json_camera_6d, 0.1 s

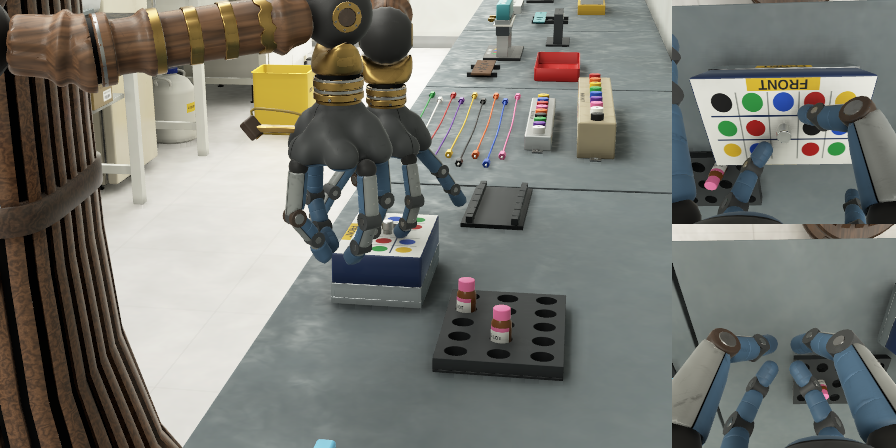R 6 25 1377, 2 95 31, 84 -18 51, 28, tips 0 -24 179, 24 0 179, 0 24 179, -24 0 179. L 78 -5 1708, 2 95 31, -53 -25 81, 50, tips 0 35 179, 136 0 166, 0 -34 179, -138 0 164. Camera 625, -2 -95 -31
{"right": {"position": [0.006, 0.025, 1.377], "rotation": [-0.538, -0.253, 0.804, 0.843, -0.180, 0.508], "gripper": 0.028, "thumb": [0.000, -0.024, 0.179], "index": [0.024, 0.000, 0.179], "middle": [0.000, 0.024, 0.179], "ring": [-0.024, 0.000, 0.179]}, "left": {"position": [0.078, -0.005, 1.708], "rotation": [-0.849, 0.178, -0.498, -0.528, -0.251, 0.811], "gripper": 0.050, "thumb": [0.000, 0.035, 0.179], "index": [0.136, 0.000, 0.166], "middle": [0.000, -0.034, 0.179], "ring": [-0.138, 0.000, 0.164]}}

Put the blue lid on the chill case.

{"right": {"position": [0.006, 0.025, 1.377], "rotation": [-0.538, -0.253, 0.804, 0.842, -0.180, 0.508], "gripper": 0.029, "thumb": [0.000, -0.024, 0.179], "index": [0.024, 0.000, 0.179], "middle": [0.000, 0.024, 0.178], "ring": [-0.024, 0.000, 0.178]}, "left": {"position": [0.078, -0.028, 1.703], "rotation": [-0.849, 0.178, -0.498, -0.528, -0.251, 0.811], "gripper": 0.055, "thumb": [0.000, 0.037, 0.179], "index": [0.144, 0.000, 0.159], "middle": [0.000, -0.037, 0.179], "ring": [-0.146, 0.000, 0.158]}}
